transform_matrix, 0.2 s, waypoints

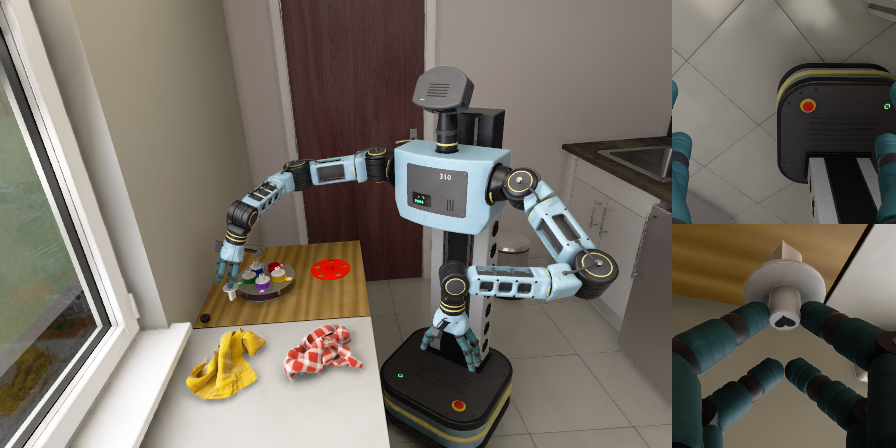R 615 -432 830, 35 -23 -91, 55 83 0, 14, tips 19 -14 131, 19 15 131, -19 8 129, -19 -8 129. L 390 198 718, 0 0 -100, 0 -100 0, 112, tips 19 66 131, 19 -66 131, -19 -66 131, -19 66 131. Base. Camera 1186 568 1493, -67 -61 -42, -65 76 -8
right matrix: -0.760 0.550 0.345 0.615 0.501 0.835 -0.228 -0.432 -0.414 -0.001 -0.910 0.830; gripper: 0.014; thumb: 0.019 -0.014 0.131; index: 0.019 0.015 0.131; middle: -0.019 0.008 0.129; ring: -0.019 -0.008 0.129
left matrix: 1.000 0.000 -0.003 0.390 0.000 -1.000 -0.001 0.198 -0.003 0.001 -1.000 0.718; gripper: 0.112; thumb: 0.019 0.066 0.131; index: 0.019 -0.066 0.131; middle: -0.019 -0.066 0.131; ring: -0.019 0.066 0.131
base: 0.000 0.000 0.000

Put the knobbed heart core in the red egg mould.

right matrix: -0.852 0.357 0.382 0.555 0.328 0.934 -0.141 -0.439 -0.407 0.006 -0.913 0.865; gripper: 0.000; thumb: 0.019 -0.008 0.129; index: 0.019 0.005 0.128; middle: -0.019 0.005 0.128; ring: -0.019 -0.005 0.128
left matrix: 1.000 0.000 -0.001 0.390 0.000 -1.000 -0.001 0.198 -0.001 0.001 -1.000 0.718
